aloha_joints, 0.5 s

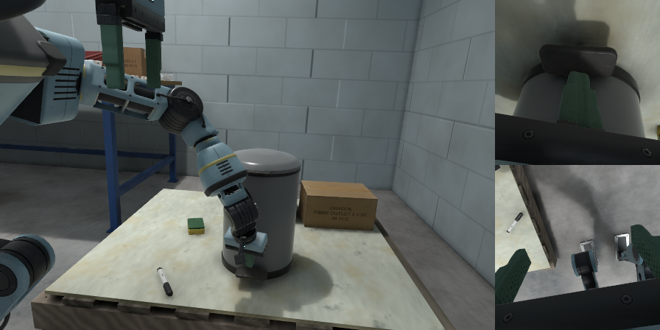R joints 147 -6 -64 88 99 -115 98, 467 88 737, 0 0 -100, 0 -100 0, 110. L joints -55 140 45 70 67 -48 129, 613 467 231, 11 41 -91, -97 26 0, 0. Torso joints 10. Camera 676 -361 737, -10 96 -25, 99 11 4
[-0.967, 2.451, 0.783, 1.218, 1.175, -0.845, 2.253, 0.00, 2.561, -0.109, -1.115, 1.531, 1.727, -2.010, 1.711, 1.00, 0.010]

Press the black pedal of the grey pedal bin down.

[-1.024, 2.481, 0.792, 1.127, 1.202, -0.807, 2.223, 0.00, 2.561, -0.109, -1.115, 1.531, 1.727, -2.010, 1.711, 1.00, 0.010]
